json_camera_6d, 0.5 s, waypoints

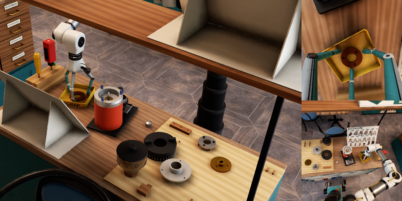R -348 -26 1954, -6 81 58, -94 15 -31, 82, tips 0 -48 199, 41 24 199, -41 24 199. Base. Camera 1991, 6 -81 -58
{"arm": {"position": [-0.348, -0.026, 1.954], "rotation": [0.342, 0.562, -0.753, -0.938, 0.153, -0.312], "gripper": 0.082, "thumb": [0.000, -0.048, 0.199], "index": [0.041, 0.024, 0.199], "middle": [-0.041, 0.024, 0.199]}, "base": [0.000, 0.000, 0.000]}

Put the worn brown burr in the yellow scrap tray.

{"arm": {"position": [-0.348, -0.027, 1.954], "rotation": [0.342, 0.562, -0.753, -0.938, 0.155, -0.311], "gripper": 0.101, "thumb": [0.000, -0.053, 0.199], "index": [0.049, 0.028, 0.199], "middle": [-0.052, 0.030, 0.199]}, "base": [0.000, 0.000, 0.000]}
